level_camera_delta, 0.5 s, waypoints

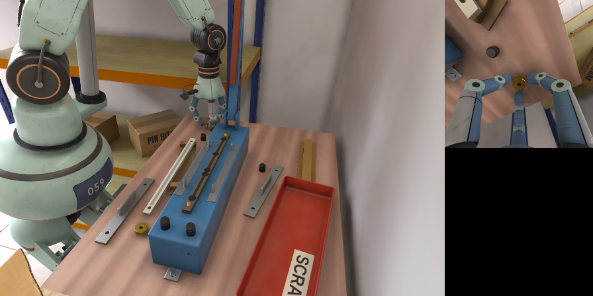R -36 431 813, 0 100 0, -21 0 98, 33, tips 0 -25 147, 21 12 146, -21 12 146. Base. Camera 453, 0 54 84, 100 -1 0

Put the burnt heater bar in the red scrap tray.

R496431485500500500501t500500500i500500500m500500500
